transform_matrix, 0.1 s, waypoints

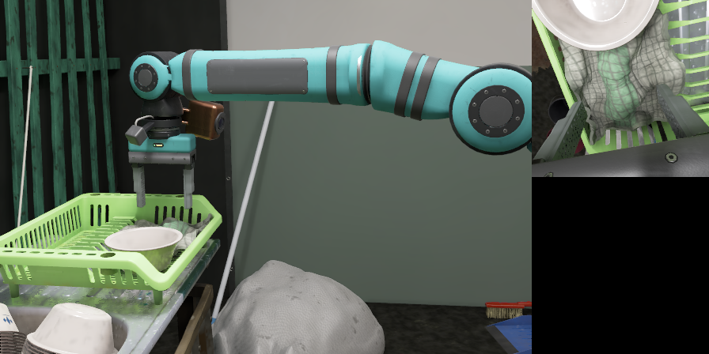R 1003 508 112, 2 1 -100, 72 70 2, 77. Camera 80 1006 371, 77 -61 -21, -63 -78 -2
matrix: -0.698 0.715 0.024 1.003 0.716 0.698 0.008 0.508 -0.011 0.023 -1.000 0.112; gripper: 0.077

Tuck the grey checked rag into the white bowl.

matrix: -0.702 0.712 0.004 1.007 0.712 0.702 0.000 0.507 -0.003 0.003 -1.000 0.059
